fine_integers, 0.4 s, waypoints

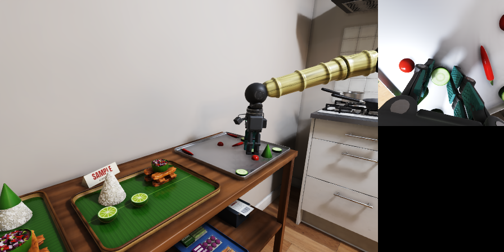R 681 -485 873, 1 0 -100, 43 -90 0, 38. Camera 490 369 1195, 49 -83 -26, -86 -50 0
68114,-48512,87316,30599,6973,89,3839

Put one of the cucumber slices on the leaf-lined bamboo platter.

68101,-48555,88013,30601,6975,82,3516
